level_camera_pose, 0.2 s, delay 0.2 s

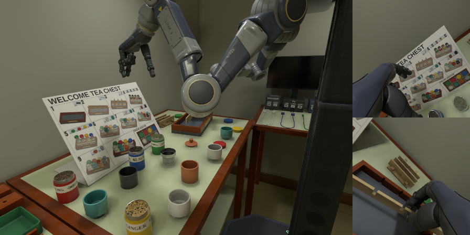R 97 274 1022, -2 100 5, -92 -4 38, 1, tips 15 38 124, 24 53 126, 6 54 125, -10 43 56, -22 42 51. L -130 45 652, 0 100 0, 87 0 -50, 96, tips 15 12 123, 23 -106 124, 6 -106 125, -10 -40 66, -21 -39 60. Base. Camera 368, -1 30 95, 100 3 0
R524569506498600505408496538001t500500500i500500500m500500500r500500500l500500500 L468511413500600500587500450096t500500500i500500500m500500500r500500500l500500500 B500500500

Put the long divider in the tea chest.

R524569505498600505408496538000t502518493i498489496m499493496 L467511413i499500500
